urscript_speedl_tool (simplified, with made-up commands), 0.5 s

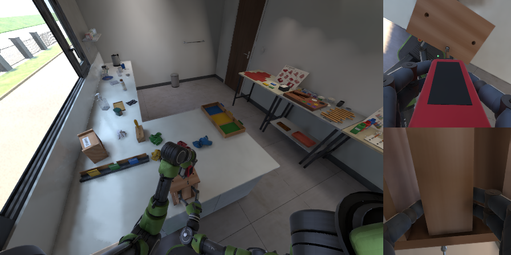R -32 836 319, -39 0 92, -92 0 -39, 53, tips 0 -34 144, 12 36 146, -12 36 147. L -20 626 330, -1 100 -2, 71 2 71, 35, tips 0 27 144, 12 -26 146, -12 -25 146. Base. Head -6 43. Camera 1838, 0 69 73, 100 0 0

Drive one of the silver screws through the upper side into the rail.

right: speedl(in_tool([0.000, 0.000, 0.000, -0.02, 0.00, 0.00]), a=5)
right: rq_move(178)
right: set_thumb([0.000, 0.000, 0.000])
right: set_index([0.000, 0.000, 0.000])
right: set_middle([0.000, 0.000, 0.000])
left: speedl(in_tool([0.001, 0.001, 0.005, 0.00, 0.00, 0.00]), a=5)
left: rq_move(214)
left: set_thumb([0.000, 0.000, 0.000])
left: set_index([0.000, 0.000, 0.000])
left: set_middle([0.000, 0.000, 0.000])
set_base([0.000, 0.000, 0.000])
set_head([0.00, 0.00])
